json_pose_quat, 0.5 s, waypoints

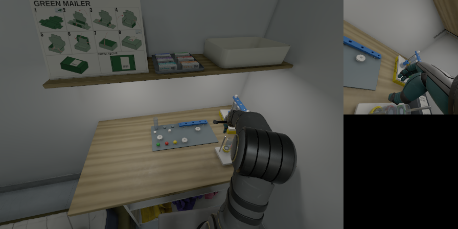R 512 -203 176, 7 -4 -100, 88 -46 8, 43, tips 12 11 105, 18 67 105, 4 68 105. Base. Camera 24 150 710, 76 -8 -64, -10 -99 0
{"arm": {"position": [0.512, -0.203, 0.176], "rotation": [0.035, 0.855, 0.518, 0.020], "gripper": 0.043, "thumb": [0.012, 0.011, 0.105], "index": [0.018, 0.067, 0.105], "middle": [0.004, 0.068, 0.105]}, "base": [0.000, 0.000, 0.000]}

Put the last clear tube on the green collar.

{"arm": {"position": [0.609, -0.006, 0.161], "rotation": [0.037, 0.753, 0.656, 0.036]}}
